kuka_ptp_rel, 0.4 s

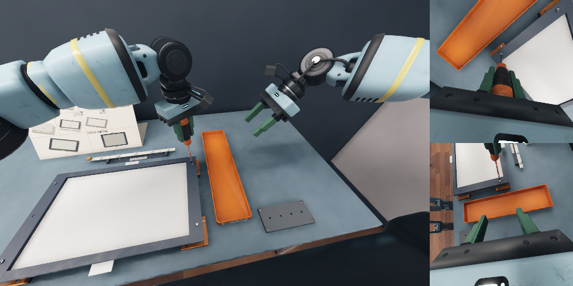R joints 141 53 -117 97 -40 60 118, 516 -195 215, 1 64 -77, 100 0 1, 62. L joints 126 11 -91 79 102 -93 -74, 525 15 200, 0 -1 -100, -62 78 0, 29. Torso joints 430. Base. Head -10 45. Camera 182 -15 492, 70 -13 -70, -18 -98 0

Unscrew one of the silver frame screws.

R: PTP_REL {A1 -0.11, A2 -0.02, A3 -0.03, A4 -0.04, A5 0.01, A6 -0.04, A7 -0.06}
L: PTP_REL {A1 -1.61, A2 -0.53, A3 1.99, A4 -0.74, A5 -1.73, A6 -1.35, A7 -49.83}
L: GRIP(0.0)
